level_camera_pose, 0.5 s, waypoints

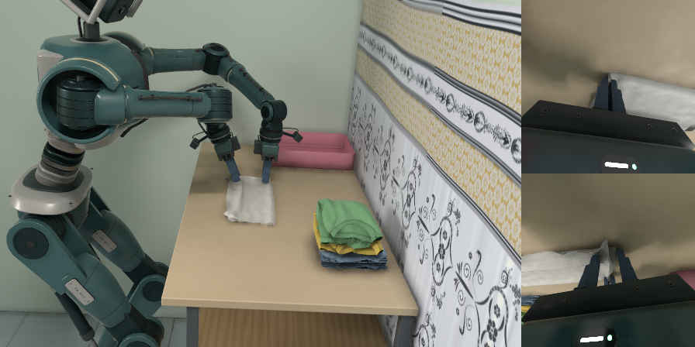R -37 626 1564, 40 92 -4, -4 7 100, 32. L 52 624 1553, -5 100 -1, 4 -1 -100, 4. Base. Camera 646, 2 37 93, 100 -6 0
R491657641540592496496507600032 L513656638495600499504499400004 B500500500

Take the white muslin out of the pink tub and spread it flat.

R491658641540592496496506600032 L513656638495600499504499400006
